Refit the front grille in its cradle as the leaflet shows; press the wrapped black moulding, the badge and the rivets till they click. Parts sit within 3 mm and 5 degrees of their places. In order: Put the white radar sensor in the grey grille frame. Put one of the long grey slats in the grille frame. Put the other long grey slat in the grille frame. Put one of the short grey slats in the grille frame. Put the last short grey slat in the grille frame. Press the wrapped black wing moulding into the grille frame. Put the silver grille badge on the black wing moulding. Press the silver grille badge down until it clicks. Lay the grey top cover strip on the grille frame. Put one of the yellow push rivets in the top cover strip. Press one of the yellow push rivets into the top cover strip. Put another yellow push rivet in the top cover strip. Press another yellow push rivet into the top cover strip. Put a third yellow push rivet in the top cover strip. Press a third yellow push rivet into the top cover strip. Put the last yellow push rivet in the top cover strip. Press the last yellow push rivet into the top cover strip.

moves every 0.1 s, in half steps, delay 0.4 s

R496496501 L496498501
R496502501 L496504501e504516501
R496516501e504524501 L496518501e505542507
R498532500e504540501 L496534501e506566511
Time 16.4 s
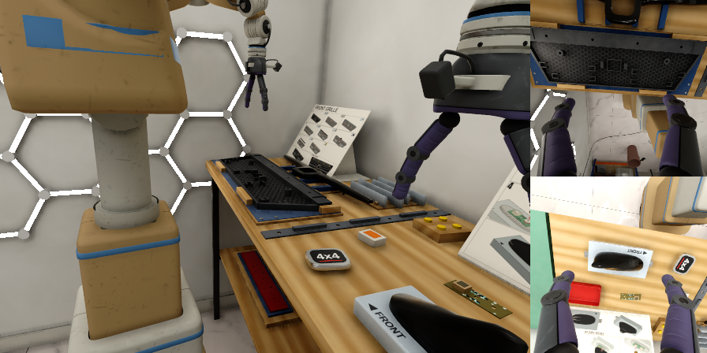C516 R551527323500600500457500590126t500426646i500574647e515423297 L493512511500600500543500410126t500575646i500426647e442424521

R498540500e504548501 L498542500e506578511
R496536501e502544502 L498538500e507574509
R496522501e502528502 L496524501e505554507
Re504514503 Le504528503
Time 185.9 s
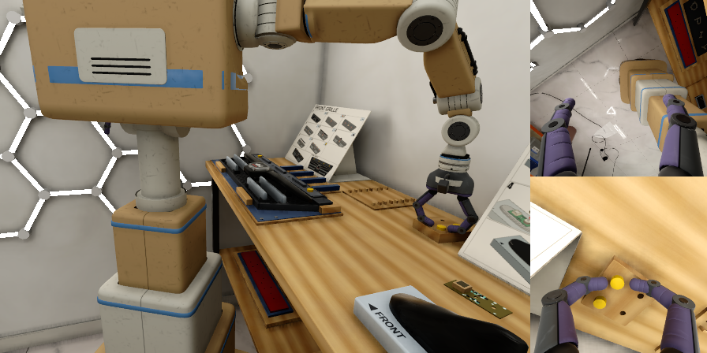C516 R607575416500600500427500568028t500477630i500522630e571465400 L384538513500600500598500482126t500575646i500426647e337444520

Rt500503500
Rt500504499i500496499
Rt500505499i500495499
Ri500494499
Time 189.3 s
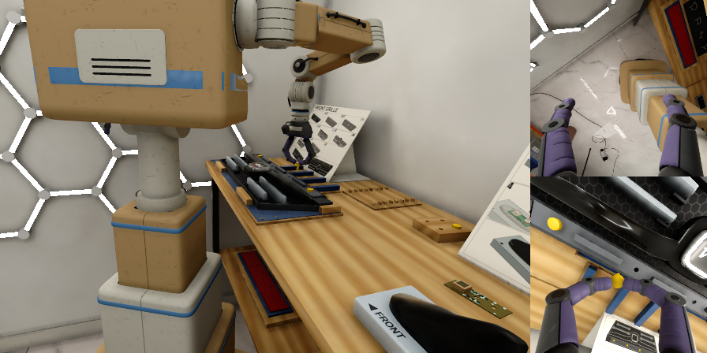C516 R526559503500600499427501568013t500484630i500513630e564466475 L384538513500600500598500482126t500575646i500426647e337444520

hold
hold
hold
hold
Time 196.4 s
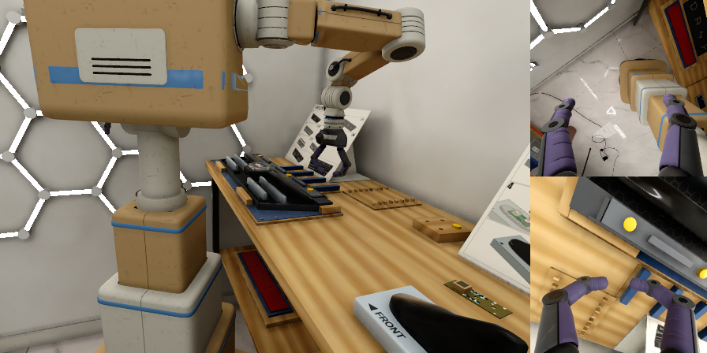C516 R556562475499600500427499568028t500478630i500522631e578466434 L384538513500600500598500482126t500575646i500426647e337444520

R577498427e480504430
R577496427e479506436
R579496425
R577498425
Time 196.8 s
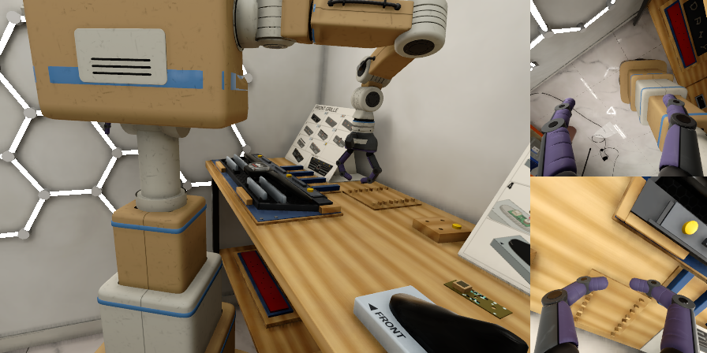C516 R571562461499600500427499568028t500478630i500522631e577466417 L384538513500600500598500482126t500575646i500426647e337444520

R577498425
R579496425
R577496427
R577496427e503502504
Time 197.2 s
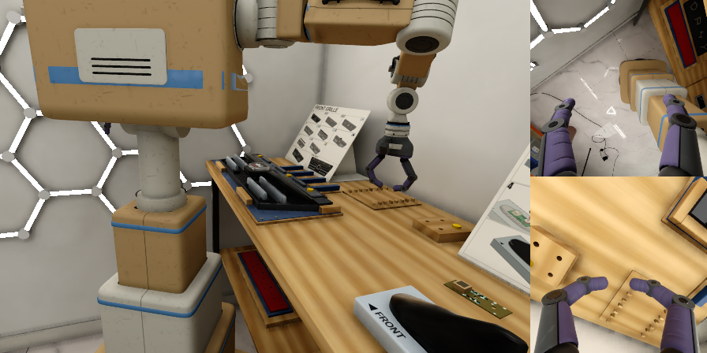C516 R590562444499600500427499568028t500478630i500522631e572466401 L384538513500600500598500482126t500575646i500426647e337444520

R575498427
R568502434
R544516456
R523526477
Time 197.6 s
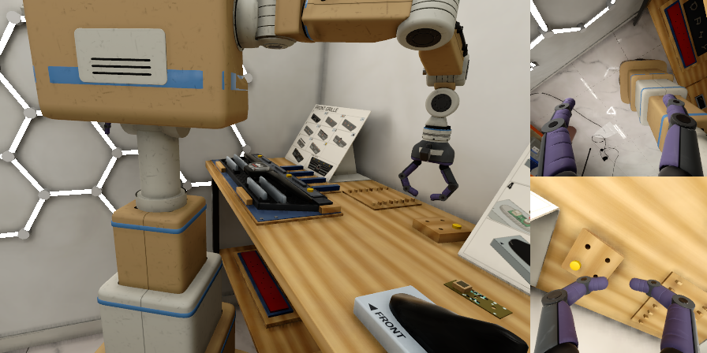C516 R605561430499600500427499568028t500478630i500522631e571465399 L384538513500600500598500482126t500575646i500426647e337444520

R505520491
R500508498
hold
hold
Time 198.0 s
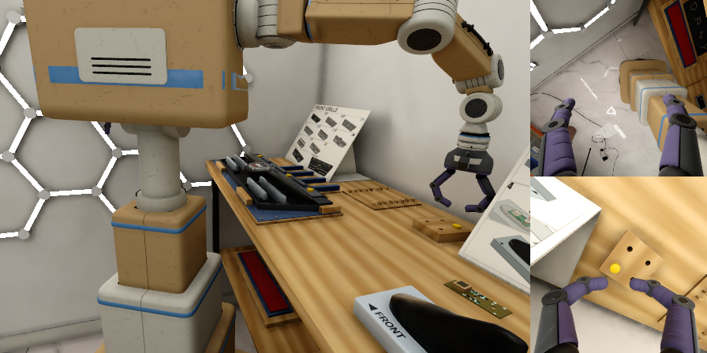C516 R617564419499600500427499568028t500478630i500522631e573466403 L384538513500600500598500482126t500575646i500426647e337444520

hold
R498498498
R498500498
R496516499
R496532501
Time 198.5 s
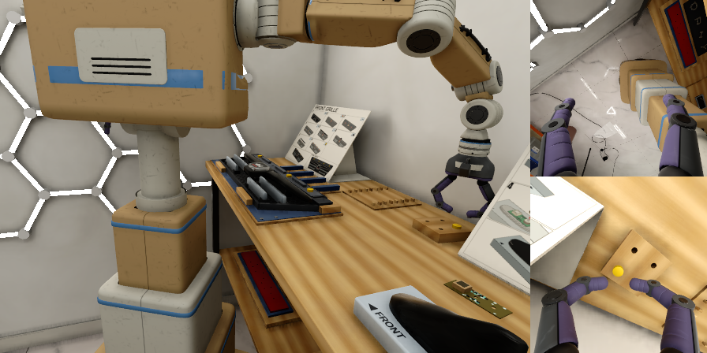C516 R618567418500600500427500568028t500478630i500522631e573467405 L384538513500600500598500482126t500575646i500426647e337444520

R498538500
R498532500
R498516498
hold
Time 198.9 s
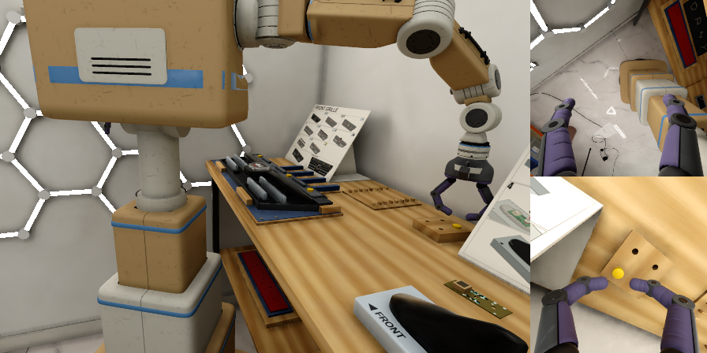C516 R618571418500600500427500568028t500478630i500522631e574468407 L384538513500600500598500482126t500575646i500426647e337444520

hold
hold
Rt500504500i500495500
hold
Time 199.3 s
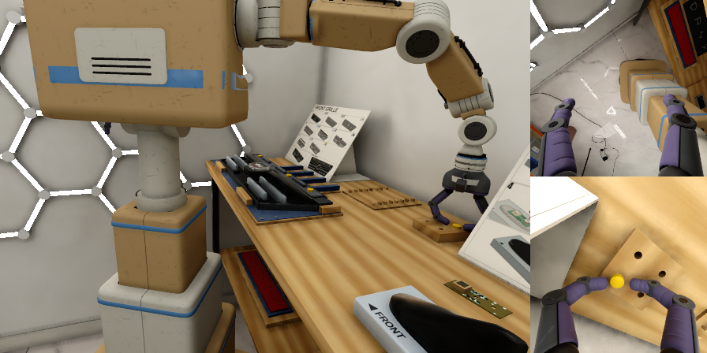C516 R618575419500600500427500568028t500478630i500522630e575469410 L384538513500600500598500482126t500575646i500426647e337444520

hold
Rt500503500i500502500
hold
Rt500503500
Rt500503501
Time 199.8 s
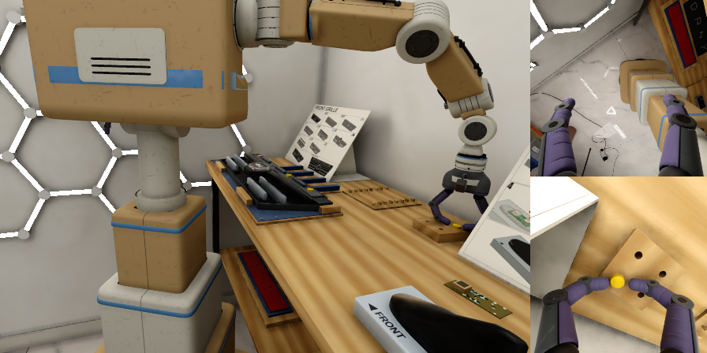C516 R618575418500600500427500568022t500480630i500519630e575469410 L384538513500600500598500482126t500575646i500426647e337444520

Rt500503501i500501501
Rt500503501
Rt500503500
Rt500503500
hold
Rt500502500
Rt500502500
Rt500502500
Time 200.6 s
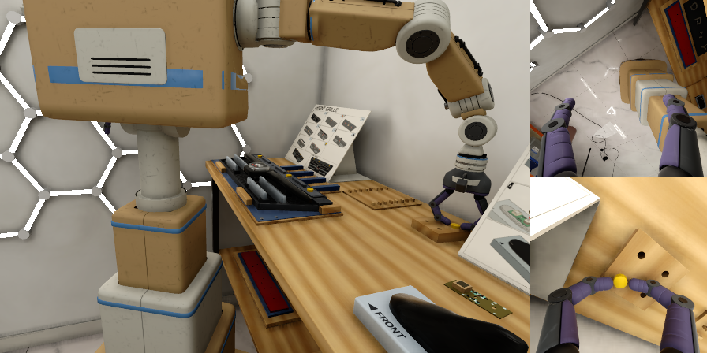C516 R618575418500600500427500568019t500485630i500521630e575469410 L384538513500600500598500482126t500575646i500426647e337444520

Rt500502500
Rt500502500
Rt500499500i500498500
Rt500501498i500495498
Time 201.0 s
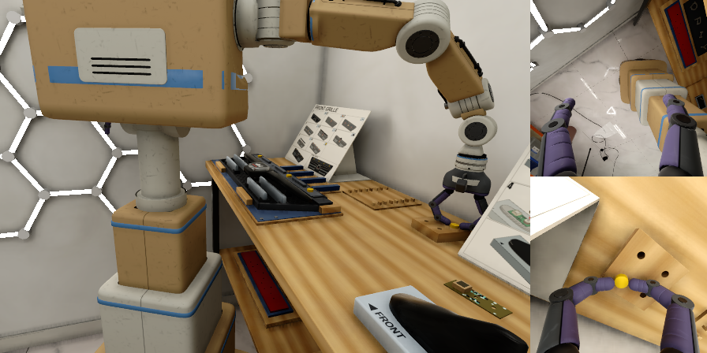C516 R618575418500600500427500568017t500487630i500521630e575469410 L384538513500600500598500482126t500575646i500426647e337444520

Rt500503498i500492497
Rt500503498
Rt500503499i500494498
Rt500502499i500497499
Rt500501500i500499500
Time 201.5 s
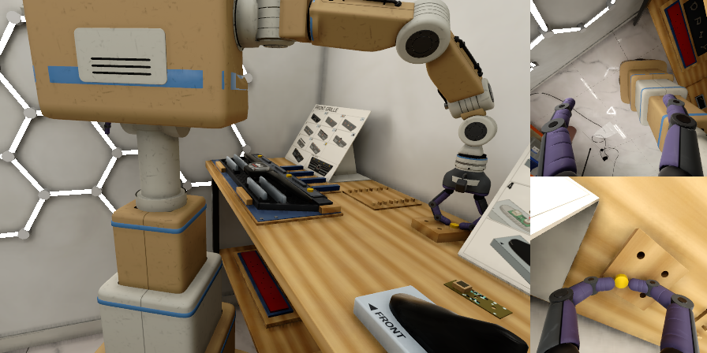C516 R618575419500600500427500568016t500487629i500520630e575469410 L384538513500600500598500482126t500575646i500426647e337444520

hold
hold
hold
R496472499e499484490
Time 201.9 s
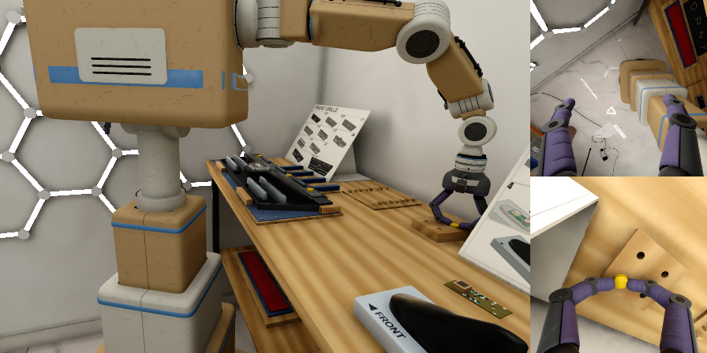C516 R618575419500600500427500568014t500487629i500518629e575469410 L384538513500600500598500482126t500575646i500426647e337444520

R494446501e495474476
R485426510i500497499
R471420528t500502499
R452438551i500496499
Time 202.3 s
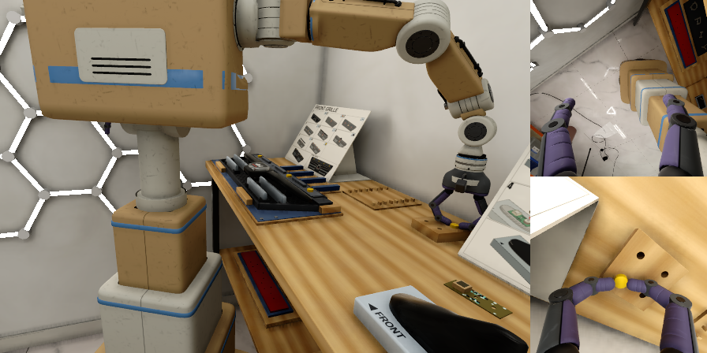C516 R618575419500600500427500568015t500487629i500518630e575469410 L384538513500600500598500482126t500575646i500426647e337444520

R435464573i500495498
R425486585t500503499
R421494587t500504498i500494497
R423498585
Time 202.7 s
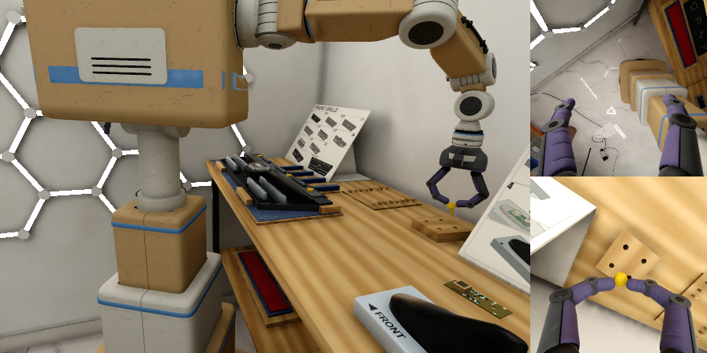C516 R613560424501600500427501568014t500487629i500518630e571462401 L384538513500600500598500482126t500575646i500426647e337444520

R423498587t500505497i500493497
R423496585
R421496587
R423498585
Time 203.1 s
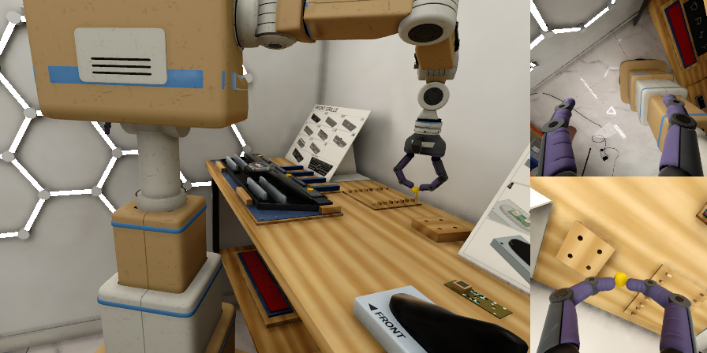C516 R599558441501600500427501568013t500487629i500517630e572462401 L384538513500600500598500482126t500575646i500426647e337444520

R423498585
R421496587
R423496585
R421498585e502506605
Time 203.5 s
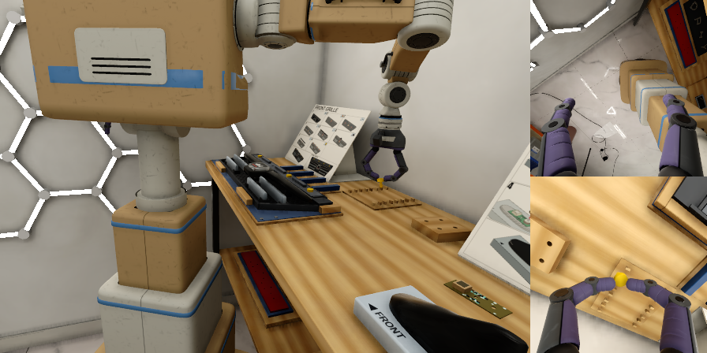C516 R583558459501600500427501568013t500488629i500518630e575464411 L384538513500600500598500482126t500575646i500426647e337444520

R422498583e494502606
R423496585e485498611
R424496583e475504610
R421496587
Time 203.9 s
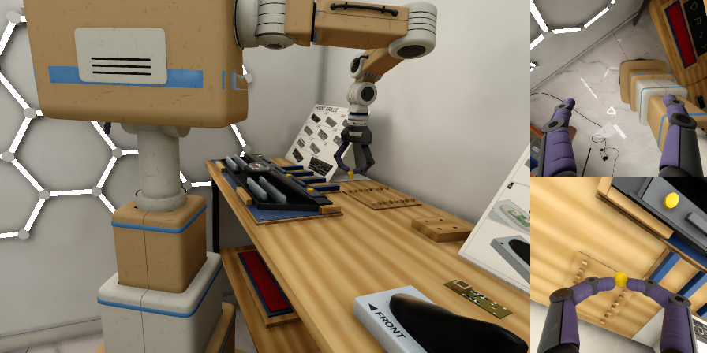C516 R567558478500600499427501568013t500488629i500518630e578466429 L384538513500600500598500482126t500575646i500426647e337444520

R421498585
R421496587e447500604
R423496585e437496603
R423496585e430498596
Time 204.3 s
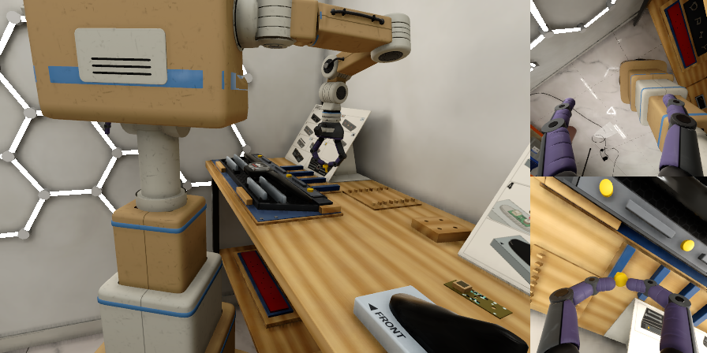C516 R552558496500600499427501568013t500488629i500518630e575466452 L384538513500600500598500482126t500575646i500426647e337444520

R422498583e423490587
R423498585e413494586
R423496587e405500577
R424498583e400504566
